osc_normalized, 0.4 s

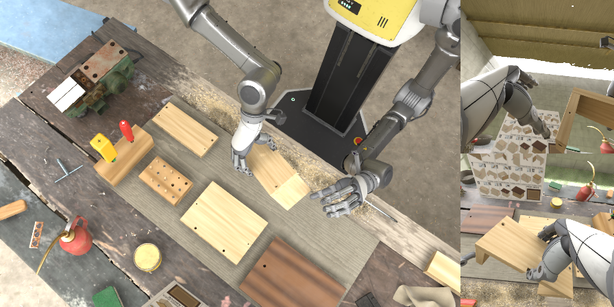R 591 5 1025, -23 46 -86, 90 -24 -37, 74, tips 12 10 134, 25 100 136, 7 101 135, -11 101 131. L 596 194 1040, 81 -58 -10, -36 -36 -86, 103, tips 9 9 133, 25 -108 136, 7 -112 135, -11 -112 131. Base. Camera 999 182 2055, -33 -23 -92, -61 79 2

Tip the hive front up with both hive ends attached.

[0.017, 0.020, -0.137, -0.318, -0.235, 0.230, -0.15, 0.000, 0.000, 0.000, 0.000, 0.000, 0.000, 0.000, 0.000, 0.000, 0.000, 0.000, 0.000, 0.002, 0.006, -0.163, -0.118, 0.360, 0.018, -0.98, 0.000, 0.000, 0.000, 0.000, 0.000, 0.000, 0.000, 0.000, 0.000, 0.000, 0.000, 0.000, 0.000, 0.000, 0.000]
